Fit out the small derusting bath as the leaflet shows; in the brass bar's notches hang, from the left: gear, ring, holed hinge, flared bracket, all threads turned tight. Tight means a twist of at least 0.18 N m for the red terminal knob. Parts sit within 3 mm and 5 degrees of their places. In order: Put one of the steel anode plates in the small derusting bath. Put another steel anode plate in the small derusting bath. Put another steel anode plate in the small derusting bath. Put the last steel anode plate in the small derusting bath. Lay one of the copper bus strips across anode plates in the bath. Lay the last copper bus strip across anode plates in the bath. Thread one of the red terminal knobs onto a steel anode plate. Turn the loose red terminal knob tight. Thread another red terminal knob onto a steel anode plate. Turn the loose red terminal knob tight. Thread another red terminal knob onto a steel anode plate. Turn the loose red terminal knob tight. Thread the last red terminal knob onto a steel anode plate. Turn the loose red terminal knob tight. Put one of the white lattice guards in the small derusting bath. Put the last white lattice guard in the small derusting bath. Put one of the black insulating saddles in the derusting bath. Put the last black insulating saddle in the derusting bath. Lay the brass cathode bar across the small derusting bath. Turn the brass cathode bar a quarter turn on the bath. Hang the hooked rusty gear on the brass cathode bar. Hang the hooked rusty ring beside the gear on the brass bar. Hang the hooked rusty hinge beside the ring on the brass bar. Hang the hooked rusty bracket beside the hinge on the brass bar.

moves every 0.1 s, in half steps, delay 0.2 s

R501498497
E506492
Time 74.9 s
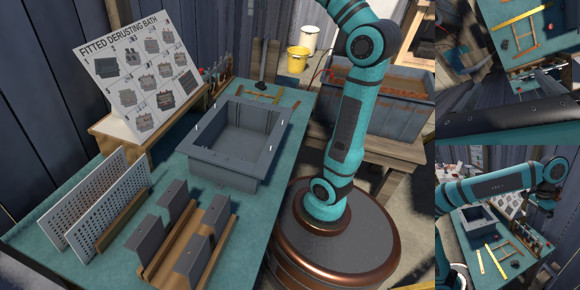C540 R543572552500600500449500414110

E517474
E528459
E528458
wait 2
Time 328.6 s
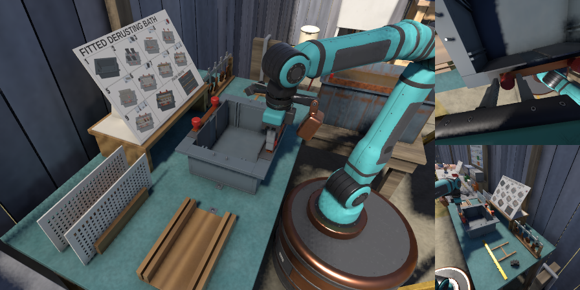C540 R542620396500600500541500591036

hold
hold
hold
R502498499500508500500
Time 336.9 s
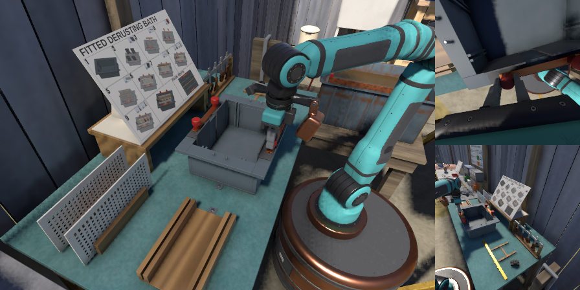C540 R542620396500600500550500587027

R503498500501650501500
R503498500502652501500
R502498501502654501500
R502498500502654500500
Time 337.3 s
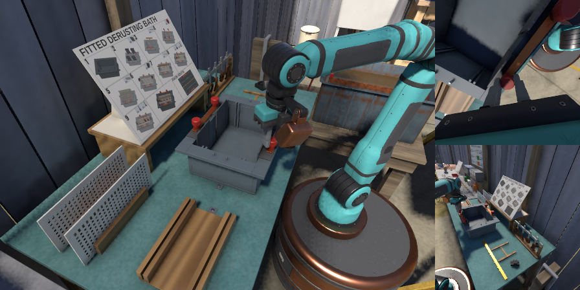C540 R542620396500600500595500532027

R504498500502656500500
R504496501502654500500
R504496500502654499500
R503496501502654499500
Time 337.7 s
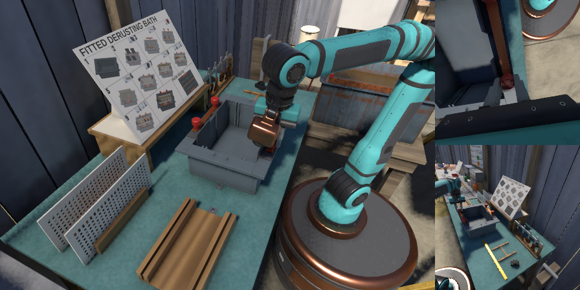C540 R541620396500600500588500453027

R503496500501654501500
R504496501502656501500
R504496500502654501500
R504496501502654500500
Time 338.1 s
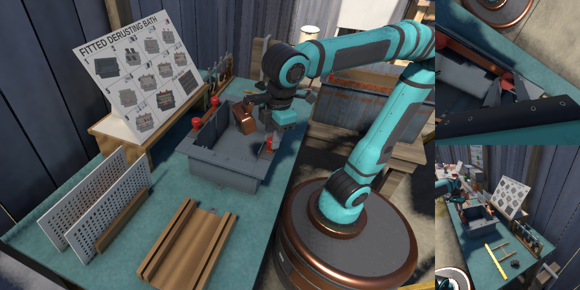C540 R541620396500600500528500404027

R504496500502654500500
R504496499502654500500
R504496500502656499500
R504496499502654499500
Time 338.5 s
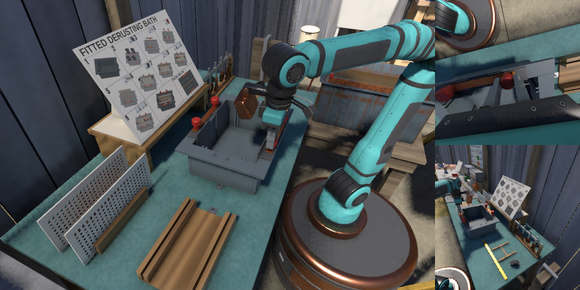C540 R541620396500600500450500414027

R503496500501654499500
R503496499503654499500
R503496499503654499500
R504496499502656498500
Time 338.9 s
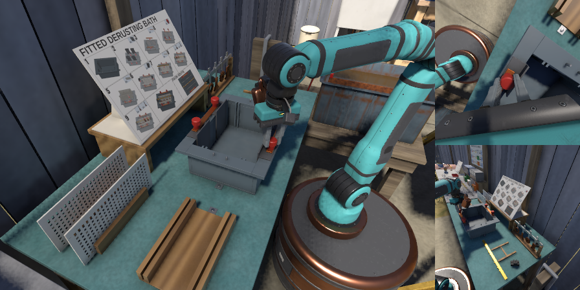C540 R541620396500600500403500477027

R504496500500654500500
R504496499500648500500
R504496498500610500500
R502496499500566500500
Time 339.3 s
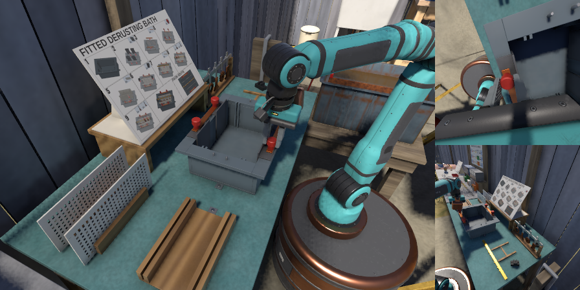C540 R542620396500600500416500554027

R503496500
hold
hold
hold
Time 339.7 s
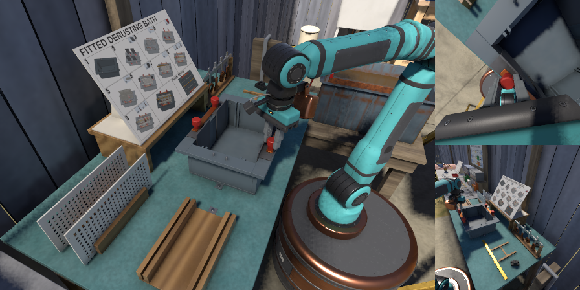C540 R542620396500600500442500582027

R503496500500500500510
hold
hold
hold
R503498500500492500500
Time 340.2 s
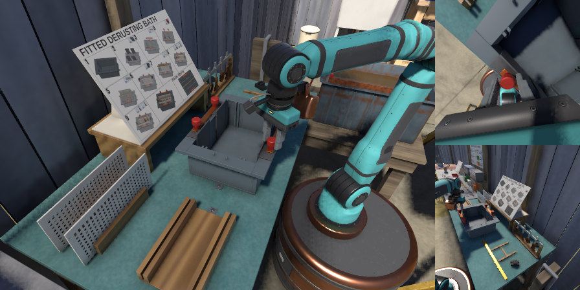C540 R542620396500600500442500582037

R503498500500456500500
R503498500500414500500
R503498500500378500500
R503498500500360500500
R503498500500354500500
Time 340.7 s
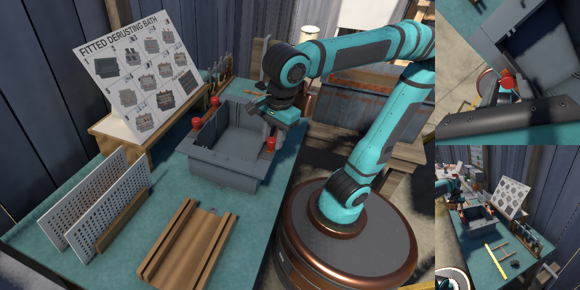C540 R542620396500600500430500571037

R502498499500352500500
R502498499500352500500
R502498500500350500500
R502498500500350500500
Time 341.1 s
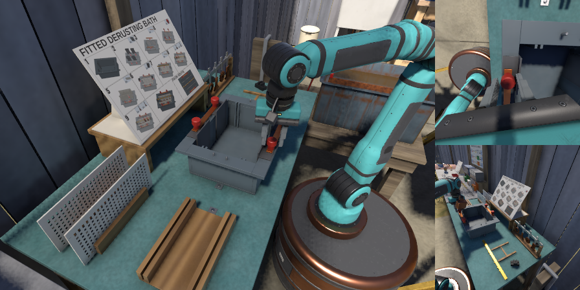C540 R542620396500600500400500506037

R502498501500350500500
R502498501498350499500
R503498500499352499500
R503498500499352498500
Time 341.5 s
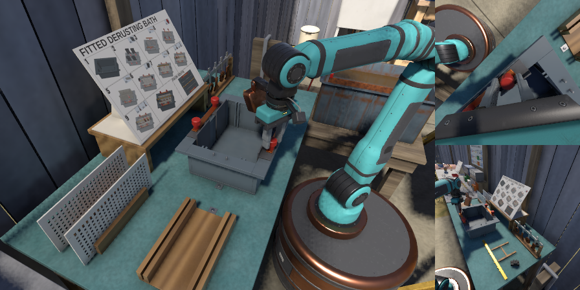C540 R542620396500600501425501434037

R503498501498352501500
R502498499498350501500
R502498500498350500500
R502498500500350500500
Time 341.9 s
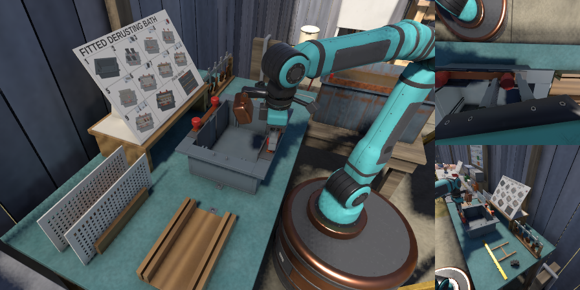C540 R542620396501600500493501400037

R502498501500350500500
R503498499500350500500
R503498500498350499500
R503498500499350498500
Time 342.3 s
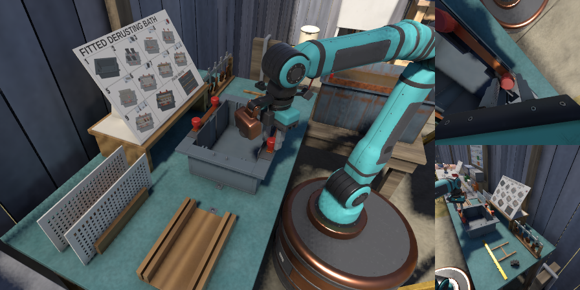C540 R541620396500600501566500425037

R503498501499350498500
R502498501498352501500
R502498500498352500500
R502498500498352500500
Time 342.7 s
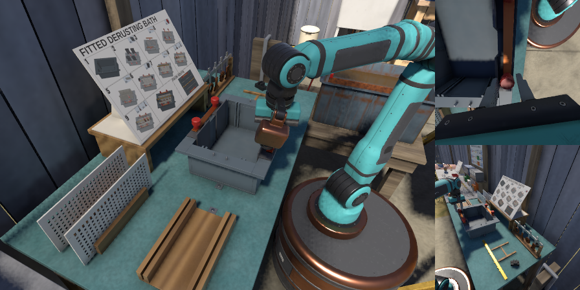C540 R542620396500600501600500493037

R502498501500350500500
R503498499500350500500
R503498500500354500500
R503498500502376499500
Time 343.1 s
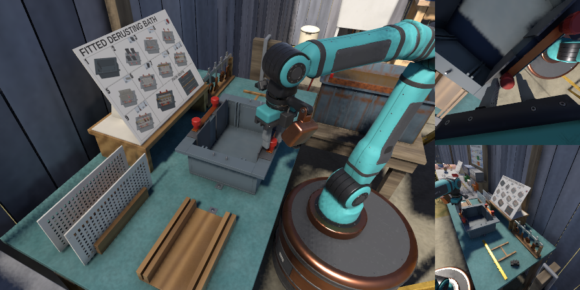C540 R542620396500600500576500565037

R502498499502404499500
R502498499500442500500
R502498500500470500500
hold
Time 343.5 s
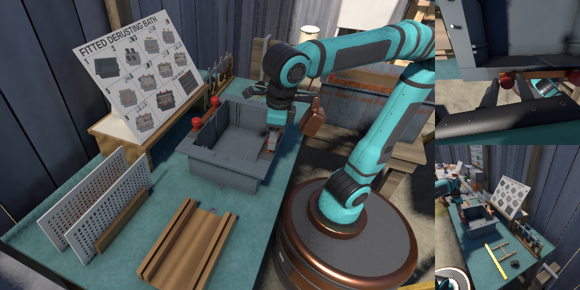C540 R542620396500600500517500599037

hold
hold
R502498500500500500463
hold
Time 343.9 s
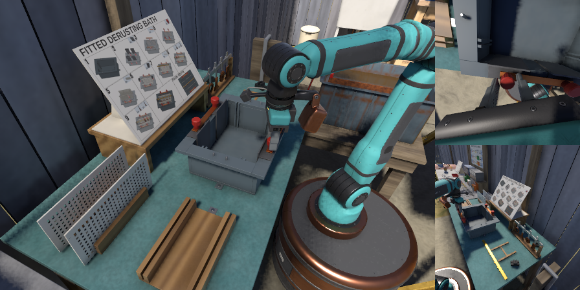C540 R542620396500600500504500600037

hold
hold
R502498500500508500500
R502498500500544500500
R502498500500586500500
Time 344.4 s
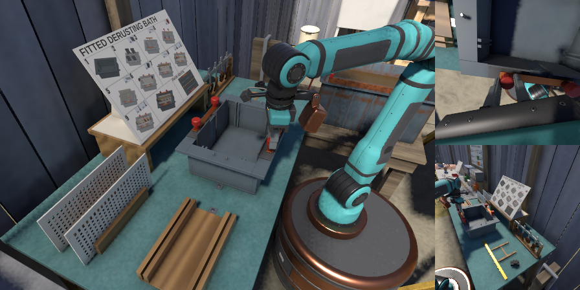C540 R542620396500600500504500600026

R502498500500622500500
R502498500500640500500
R502498499500646500500
R503498501501648502500
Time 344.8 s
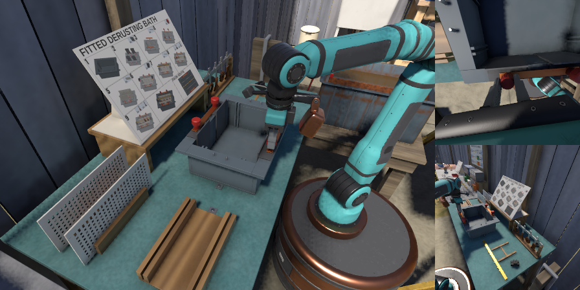C540 R542620396500600500536500593026

R503498500501648501500
R503496500502650501500
R503496499502650501500
R502496500502650500500
